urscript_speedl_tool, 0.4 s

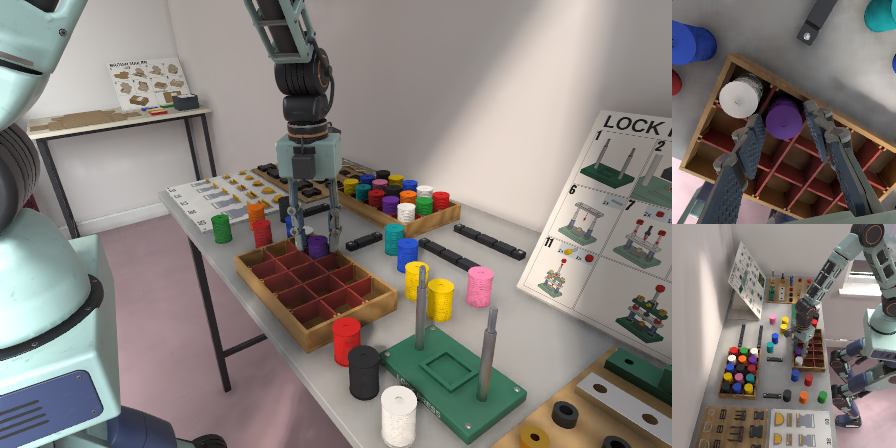R -52 342 657, 0 100 0, 98 0 -20, 47. Base. Camera 1184, -2 43 90, 100 5 0

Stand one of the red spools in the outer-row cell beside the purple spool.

speedl(in_tool([-0.008, 0.003, -0.044, 0.00, 0.00, 0.00]), a=5)
rq_move(152)
set_base([0.000, 0.000, 0.000])
